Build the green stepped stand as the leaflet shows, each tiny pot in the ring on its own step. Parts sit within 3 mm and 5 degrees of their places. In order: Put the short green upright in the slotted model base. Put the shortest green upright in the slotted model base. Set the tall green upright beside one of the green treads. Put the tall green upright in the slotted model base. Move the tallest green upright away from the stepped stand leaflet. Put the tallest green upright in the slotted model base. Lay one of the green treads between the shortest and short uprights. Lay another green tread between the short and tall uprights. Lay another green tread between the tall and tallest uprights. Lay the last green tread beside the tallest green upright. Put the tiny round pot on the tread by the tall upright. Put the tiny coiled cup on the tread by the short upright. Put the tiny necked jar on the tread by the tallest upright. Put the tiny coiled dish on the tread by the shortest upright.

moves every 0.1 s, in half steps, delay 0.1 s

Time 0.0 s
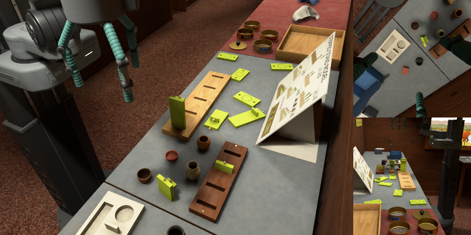C540 R465571358500600500548500588128e426488401

hold
R500504500
R500514500e500514500
R500528500e500530500
R500538500e500540500
R500548500e500542500
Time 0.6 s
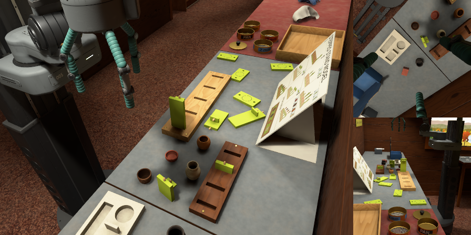C540 R465575358500600500548500588128e426491401

R500552500e502542501
R500546500e500542500
R500542500e500542500
R500542500e500542500
R500542500e500542500
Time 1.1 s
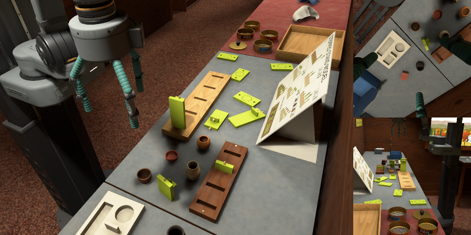C540 R465588358500600500548500588128e426502401

R500540500e500542500
R500540500e500542500
R500542500e500542500
R500542500e500542500
R500540500e500542500
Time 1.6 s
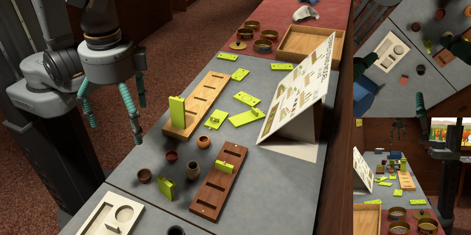C540 R465600358500600500548500588128e426514401

R500536500e497542501
R500528500e497540501
R500514500e497524501
hold
hold
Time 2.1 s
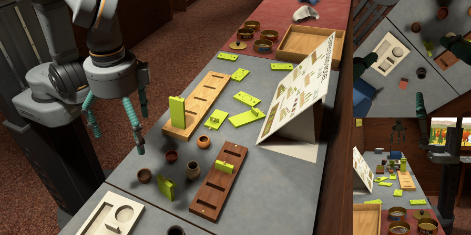C540 R465606358500600500548500588128e426524402

hold
hold
R502500501500502500489
R515496501500506500500
R530492500500514500477
R539500498500526500500
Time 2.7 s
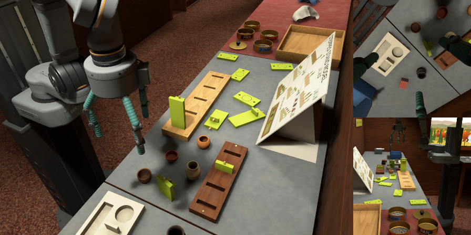C540 R466606358500600500550500587122e427524401

R540512499500536500479
R540522501500542500500
R536528500500544500485
R530534500499544497500
R523540500499544497480
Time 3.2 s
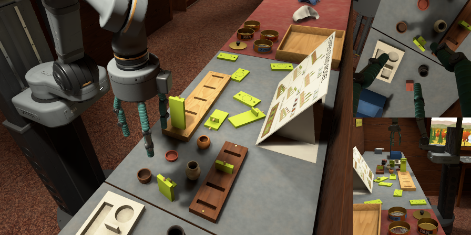C540 R477610358499600501576500565090e436526399

R516542501498544499500
R515542501500544500483
R513544500500544500500
R509544499499544497479
R506546500499544497500
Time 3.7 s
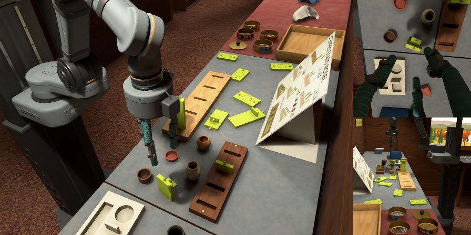C540 R482621358500600501596500529060e442529397

R504546501500544500493
R504554499500550500500
R504564499498554499500
R502562501498540499500
R501550503500522500500
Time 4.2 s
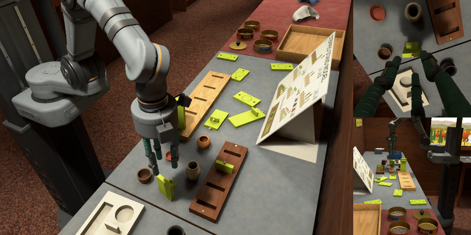C540 R483636358500600500599500483044e448532395

R500528500
hold
hold
R500500500
R500504500
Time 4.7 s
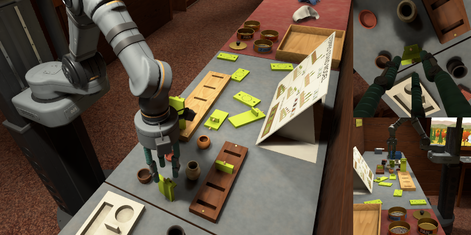C540 R483643359500600501596500474044e450534393

R500518500
R500532500
R501540498498500499500
R501540498498500499492
R500530500
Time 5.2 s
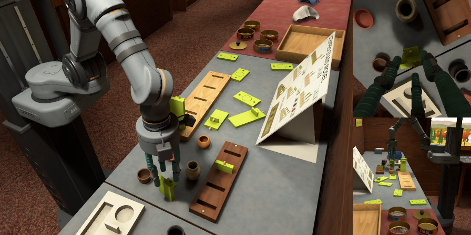C540 R483649358500600500597500474044e452537391

R500520500500498500470
R500510500
R500504500
hold
hold
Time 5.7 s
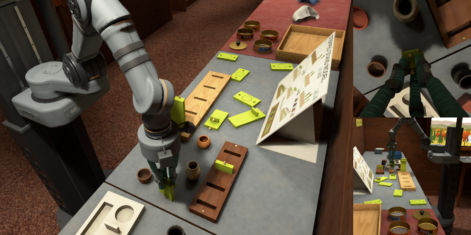C540 R483654358500600500597500475020e454539389

R500500500501500498492
R500496500
R501472503
R506446508499500502504
R519426532
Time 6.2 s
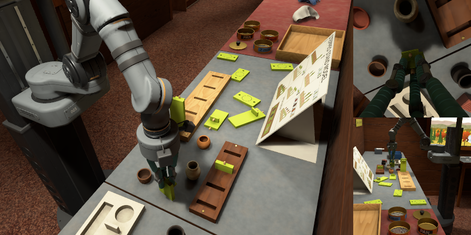C540 R483652359501600500597499475019e453537390

R535424557500496500500
R550442581500494500500
R558464594500494500500
R565482601499492502500
R566494603502492501500
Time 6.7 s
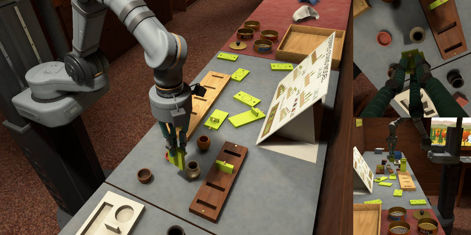C540 R493635375501600499598499478019e452531406

R563500604502492501500
R560502603501492498500
R556502606501492498500
R554502607501492498500
R549502610500492500500
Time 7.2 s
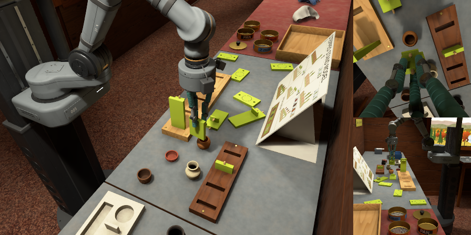C540 R510635404500600500599500485019e460533421

R544502612500492500500
R539502615501492498500
R532500617501492498500
R525500617503492499500
R521502617503492499500
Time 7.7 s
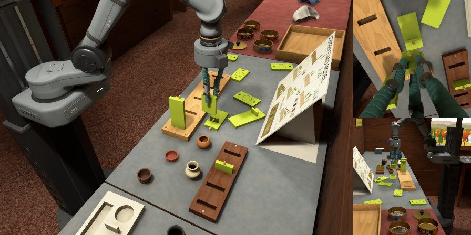C540 R521635435500600499600500493019e467537438

R517502618501492498500
R511502620500494500500
R509502622500494500500
R508504619503492499500
R508514613503494499500
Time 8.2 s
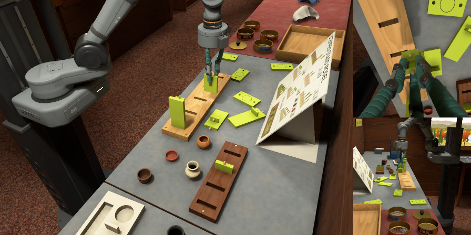C540 R525636467500600499600500499019e471541456

R508526600501496498500
R506540568
R504544531
R502528507
hold
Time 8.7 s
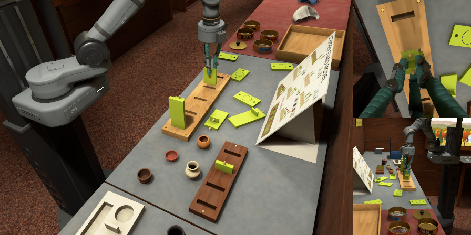C540 R526644490501600499600499503019e474549470

hold
hold
R497508501499500502500
R497516503
R497518503
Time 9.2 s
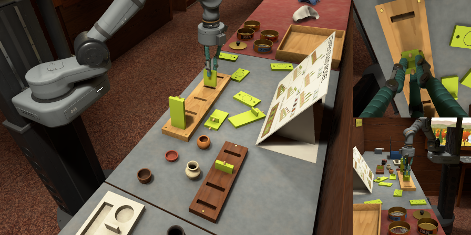C540 R526645489501600500600499503019e474549470

R499518502
R500522500
R500526500
R500518500
hold
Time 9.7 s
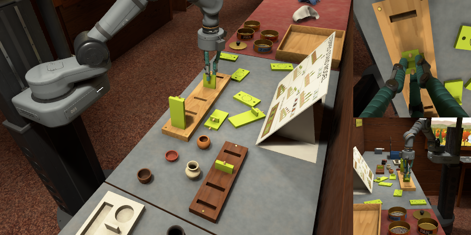C540 R525651490500600500600500503019e476552471

R500500500
hold
R500500500500500500516
hold
hold
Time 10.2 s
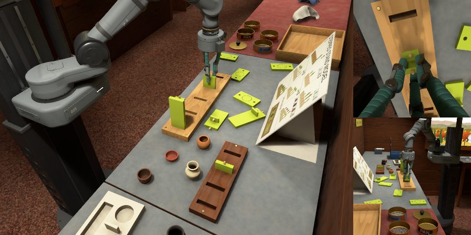C540 R525652490500600500600500503023e476552471

hold
hold
hold
R500496500
R500470500
R502444494
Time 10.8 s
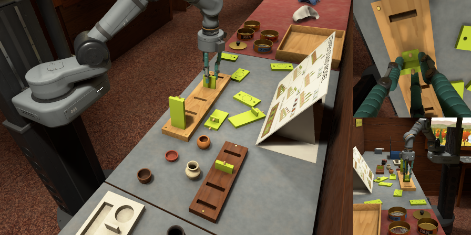C540 R525652490500600500600500503035e476552471

R500430464
R501432430500500500503
R502454397
R501478380
R501492375
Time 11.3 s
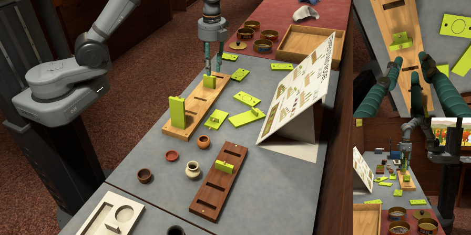C540 R526636476501600500600499503038e471543461

R501494375
R500494377
R501492375499500502503
R501494375
R501494375500500500504
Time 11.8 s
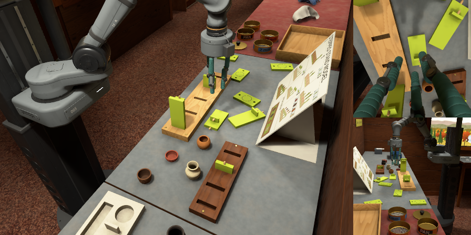C540 R526634442500600500600500503039e471539441

R500494377
R501492375
R503494376
R501498375
R500508377
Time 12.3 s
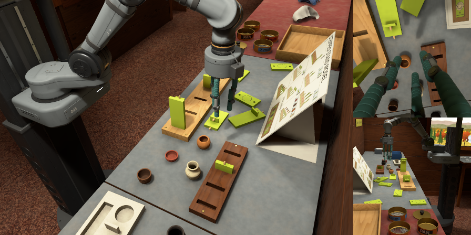C540 R527632409500600500600499503043e472540421

R501522380
R502546395
R501568418
R502568452
R502556482
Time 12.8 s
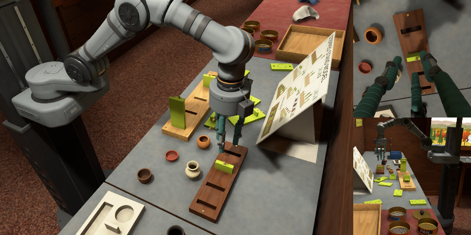C540 R527641379500600501600500503043e476550402

R502532501
hold
hold
hold
R500516500
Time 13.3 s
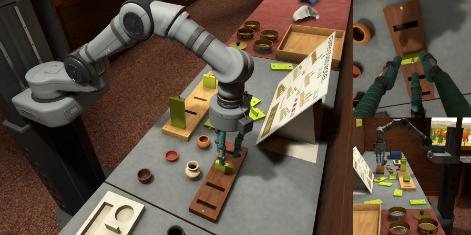C540 R527649377500600500600500503043e477553400

R500534500
R502542501
R502540501498500499493
R500532500
R500520500
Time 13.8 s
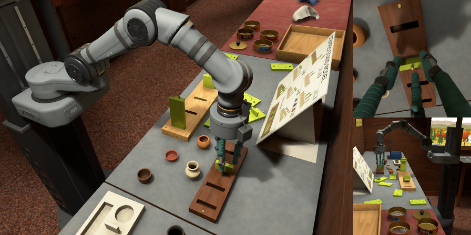C540 R527657377500600500600500503043e480556399

R500510500
hold
hold
R500500500500500500472
hold
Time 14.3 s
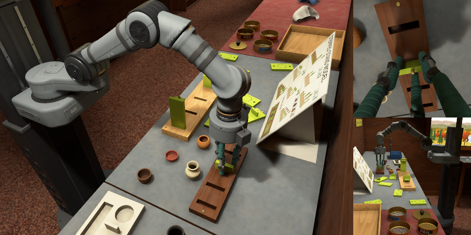C540 R527660377501600499600499503036e480557399

hold
hold
hold
hold
R500496500500500500492
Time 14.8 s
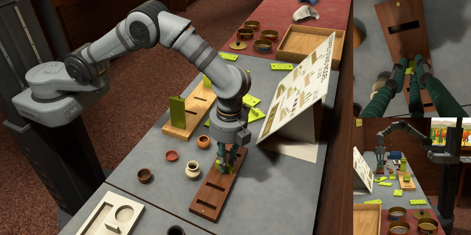C540 R527660377501600499600499503019e480557399

R500476500
R500452500
R499428502500500500504
R499418502
R500430500
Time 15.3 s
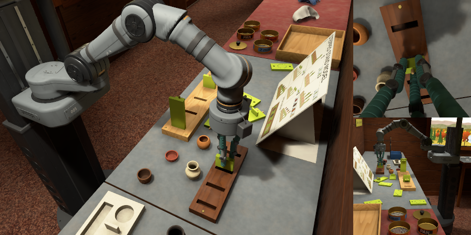C540 R527650377501600499600499503019e478553400

R501450498
R501474498502500501500
hold
hold
hold
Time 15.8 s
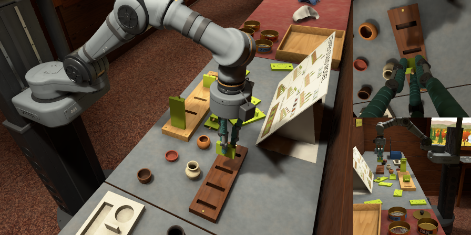C540 R527639377501600500600499503019e475549401

hold
B500504500
B500511500
B500519500
R502500505 B500527500
B500535500
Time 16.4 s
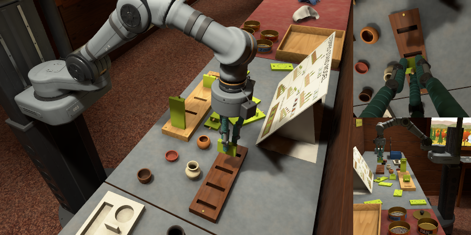C540 R529639380501600500600499503019e477549404

B500541499
B500547499
B500553500
B500558500
B500562500
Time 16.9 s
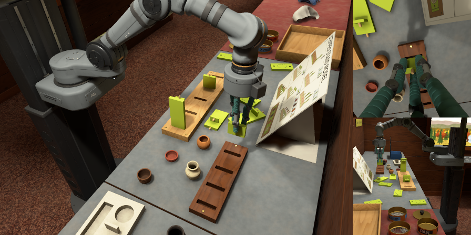C540 R540639401501600500600499503019e488549425

B500566499
B500568499
B500570499
B500571500
B500571500
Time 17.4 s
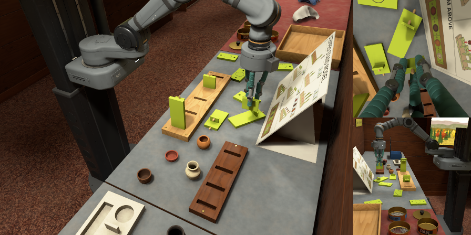C540 R558639432501600500600499503019e505549456

B499570500
B499568499
B500565499
B500562499
B500558500
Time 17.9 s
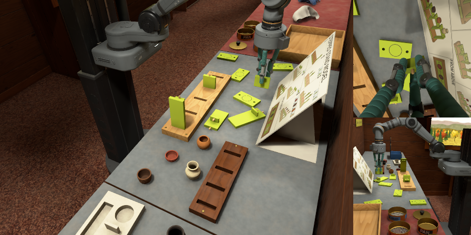C540 R575639465501600500600499502019e523549489

B500553500
B500547500
B500540500
B499533500
B499526499
